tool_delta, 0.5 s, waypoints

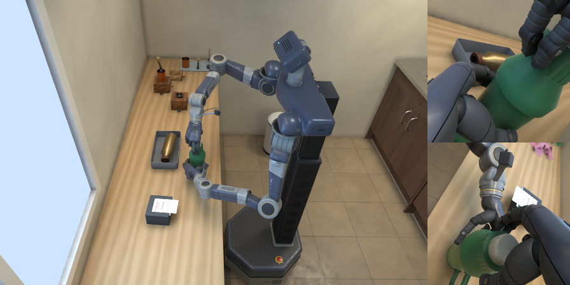R -44 1124 1197, 2 99 14, -14 14 -98, 70, tips 15 4 124, 24 89 125, 6 89 125, -10 40 66, -21 40 58. L -46 1238 1190, 28 34 90, 96 0 -29, 71, tips 15 -6 124, 23 -92 125, 6 -92 125, -10 -43 56, -22 -41 51. Base. Camera 1346, 2 67 74, 100 -3 0

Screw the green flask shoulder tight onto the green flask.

R500500500492488383500t500500500i500500500m500500500r500500499l500499501 L500500500500500500485t503457491i499523499m500521497r500501500l501501501 B500500500
